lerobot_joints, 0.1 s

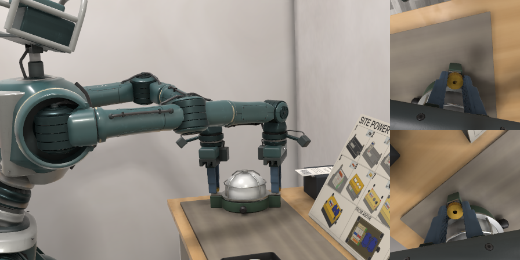R joints 91 2 -106 31 -75 83 61, 633 -95 66, 0 0 -100, -55 -83 0, 24. L joints 94 8 -102 80 96 -79 38, 478 -20 65, 1 -1 -100, 54 84 0, 24. Torso joints 311. Base. Camera -58 -1662 545, 28 94 -18, 95 -29 -5
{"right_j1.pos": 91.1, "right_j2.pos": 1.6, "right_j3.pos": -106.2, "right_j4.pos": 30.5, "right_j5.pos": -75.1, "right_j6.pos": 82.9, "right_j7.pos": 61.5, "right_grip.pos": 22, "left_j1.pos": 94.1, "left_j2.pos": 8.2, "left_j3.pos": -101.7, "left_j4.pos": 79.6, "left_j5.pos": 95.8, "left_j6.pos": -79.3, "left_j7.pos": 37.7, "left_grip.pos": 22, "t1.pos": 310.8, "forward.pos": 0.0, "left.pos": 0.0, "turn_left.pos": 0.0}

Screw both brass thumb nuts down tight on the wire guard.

{"right_j1.pos": 91.4, "right_j2.pos": 1.3, "right_j3.pos": -107.1, "right_j4.pos": 30.0, "right_j5.pos": -74.2, "right_j6.pos": 82.7, "right_j7.pos": 91.7, "right_grip.pos": 14, "left_j1.pos": 93.9, "left_j2.pos": 8.3, "left_j3.pos": -101.3, "left_j4.pos": 79.8, "left_j5.pos": 95.3, "left_j6.pos": -79.6, "left_j7.pos": 7.3, "left_grip.pos": 13, "t1.pos": 309.9, "forward.pos": 0.0, "left.pos": 0.0, "turn_left.pos": 0.0}
